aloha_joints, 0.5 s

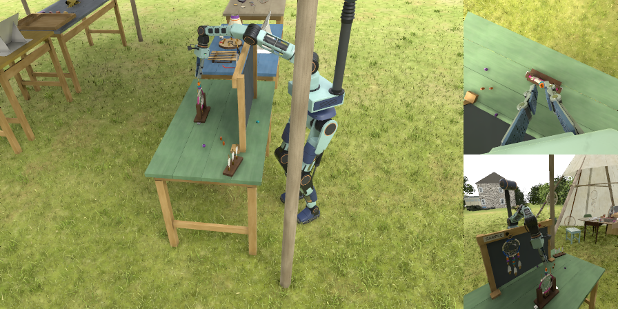R joints 35 62 -36 46 47 74 108, 551 -490 313, 26 4 -96, 15 -99 0, 19. Torso joints 419. Base. Camera 1149 1632 1360, -28 -73 -62, -92 39 -5
[0.606, 1.076, -0.631, 0.810, 0.815, 1.290, 1.879, 0.14, 0.419, 0.000, 0.000, 0.000]

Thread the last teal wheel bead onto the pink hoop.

[0.613, 1.070, -0.632, 0.788, 0.810, 1.315, 1.890, 0.14, 0.419, 0.000, 0.000, 0.000]
